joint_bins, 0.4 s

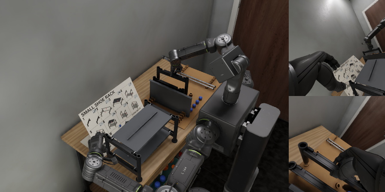R joints 109 52 -129 92 74 -76 136, 557 -377 213, 17 18 -97, 2 -98 -18, 15, tips 13 25 105, 19 53 106, 3 53 105, -8 34 55, -18 33 50. L joints 113 102 -106 95 156 -64 -56, 416 419 398, 21 -63 -75, -67 47 -58, 41, tips 9 -5 104, 18 -59 105, 3 -59 105, -8 -34 56, -18 -33 50. Torso joints 802. Base. Camera -205 983 1407, 44 -60 -67, -81 -59 0

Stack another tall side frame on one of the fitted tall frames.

135 137 128 131 126 130 110 1 128 128 128 128 128 128 128 128 128 128 128 128 128 128 128 128 128 128 128 128 128 128 130 128 128 128 128 128 128 128 128 128 128 128 128 128 128 128 128 128 128 128
